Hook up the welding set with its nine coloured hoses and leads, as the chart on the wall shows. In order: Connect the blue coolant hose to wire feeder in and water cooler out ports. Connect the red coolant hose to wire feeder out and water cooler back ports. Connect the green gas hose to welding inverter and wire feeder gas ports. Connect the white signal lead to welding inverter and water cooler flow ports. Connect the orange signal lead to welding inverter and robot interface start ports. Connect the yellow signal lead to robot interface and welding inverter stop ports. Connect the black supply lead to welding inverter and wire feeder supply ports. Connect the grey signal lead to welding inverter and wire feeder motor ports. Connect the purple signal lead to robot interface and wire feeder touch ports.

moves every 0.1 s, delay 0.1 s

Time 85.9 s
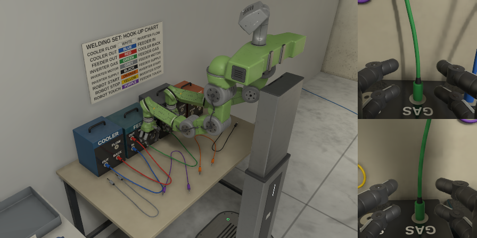C532 R493783672499600500434500425044t518470646i518530646m482530646r482470646e567721651 L461784636499600501434500425044t518530647i518470647m482470647r482530647e521725588

R536462501500498499500 L534460497499498499500
R538464508500490499500 L537463501499489499500
R538469513500480499500 L538469503500479499500
R532481517500470498500 L534481505500469499500
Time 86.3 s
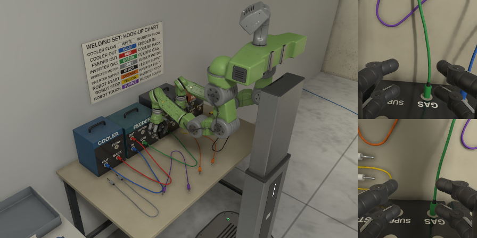C532 R508768673498600500442499418044t518470646i518530646m482530646r482470646e579721649 L475768635499600501443500418044t518530647i518470647m482470647r482530647e530722583

R525493520500462498500 L529492507500462498500
R520499522500459498500 L524499508500459498500
R518501522501459499500 L522501509500459499500
R518501522501459499500 L522501508500459499500
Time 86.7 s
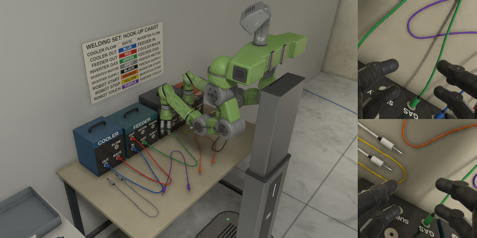C532 R518765682499600500494500400044t518470646i518530646m482530646r482470646e587718650 L487765638499600500495500400044t518530647i518470647m482470647r482530647e536717580

R518501521500458499500 L523501507500459499500e508498498
R518500520500459500500e503496503 L523500507500459500500e507501498
R518500519501461500500 L522500507500461500500e506503499
R514500515501469500500e504499501 L517501506500469499500e504502499
